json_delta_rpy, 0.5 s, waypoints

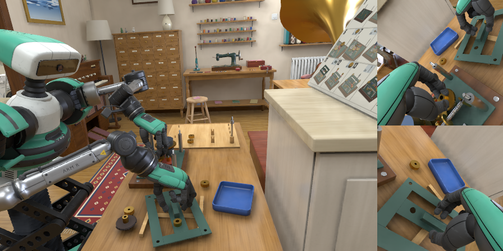R 595 -262 37, 0 0 -100, 95 32 0, 29, tips 15 25 125, 23 69 125, 6 69 126, -10 40 66, -21 39 60. L 516 -58 84, 9 0 -100, -93 35 -8, 5, tips 15 -35 124, 23 -54 125, 7 -57 124, -10 -43 56, -22 -42 50. Base. Camera 690 -790 435, -8 94 -33, 100 7 -6

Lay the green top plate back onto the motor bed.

{"right": {"position": {"x": 0.9, "y": 0.1, "z": 0.7}, "rotation": {"roll": 0.0, "pitch": 0.0, "yaw": -0.5}, "thumb": {"thumb_x": 0.1, "thumb_y": -0.1, "thumb_z": 0.0}, "index": {"index_x": 0.0, "index_y": -0.3, "index_z": 0.8}, "middle": {"middle_x": 0.0, "middle_y": 0.2, "middle_z": 0.1}, "ring": {"ring_x": 0.0, "ring_y": 0.0, "ring_z": -0.5}, "little": {"little_x": 0.6, "little_y": -0.2, "little_z": -0.6}}, "left": {"position": {"x": 2.0, "y": 0.1, "z": -2.0}, "rotation": {"roll": -0.1, "pitch": 0.7, "yaw": 0.0}, "grip": 0.00, "thumb": {"thumb_x": 0.8, "thumb_y": -14.8, "thumb_z": -4.9}, "index": {"index_x": -0.9, "index_y": 5.7, "index_z": -2.7}, "middle": {"middle_x": -1.1, "middle_y": 11.2, "middle_z": -5.4}, "ring": {"ring_x": -0.2, "ring_y": -0.3, "ring_z": -0.2}, "little": {"little_x": 0.7, "little_y": 0.8, "little_z": 0.6}}, "base": {"forward": 0.2, "left": 0.3, "turn_left": 0.0}}
